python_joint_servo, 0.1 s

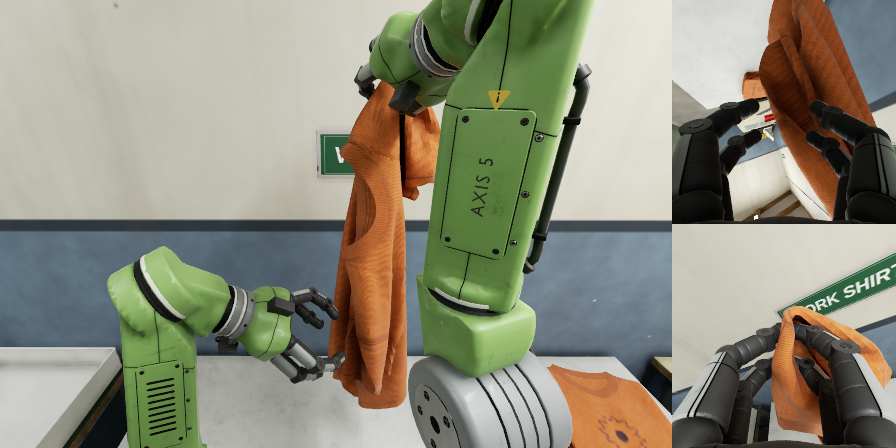R joints -19 51 84 43 124 129 -106, 579 -66 846, 95 17 -26, 2 -88 -48, 0, tips 19 -4 147, 18 11 147, -18 5 146, -18 -5 147. L joints -1 2 68 91 156 165 -32, 479 15 492, 34 -70 -63, 93 13 35, 50, tips 18 33 147, 18 -33 147, -18 -32 147, -18 33 147. Torso joints 783. Base. Head 0 26. Camera 126 0 862, 90 0 -44, 0 -100 0
right.servo_j([-0.337, 0.892, 1.464, 0.748, 2.172, 2.248, -1.849])
right.gripper.move(0.000)
right.move_thumb(0.019, -0.004, 0.147)
right.move_index(0.018, 0.011, 0.147)
right.move_middle(-0.018, 0.005, 0.146)
right.move_ring(-0.018, -0.005, 0.147)
left.servo_j([-0.024, 0.032, 1.183, 1.585, 2.727, 2.885, -0.564])
left.gripper.move(0.050)
left.move_thumb(0.018, 0.033, 0.147)
left.move_index(0.018, -0.033, 0.147)
left.move_middle(-0.018, -0.032, 0.147)
left.move_ring(-0.018, 0.033, 0.147)
torso.move(0.783)
base.move(0.000, 0.000, 0.000)
head.move(-0.001, 0.451)

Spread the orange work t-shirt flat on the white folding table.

right.servo_j([-0.338, 0.892, 1.465, 0.748, 2.172, 2.248, -1.852])
right.move_thumb(0.019, 0.029, 0.124)
right.move_index(0.018, -0.035, 0.113)
right.move_middle(-0.018, -0.038, 0.112)
right.move_ring(-0.018, 0.040, 0.110)
left.servo_j([-0.020, 0.042, 1.180, 1.567, 2.751, 2.886, -0.393])
left.move_middle(-0.018, -0.033, 0.147)
head.move(-0.001, 0.452)
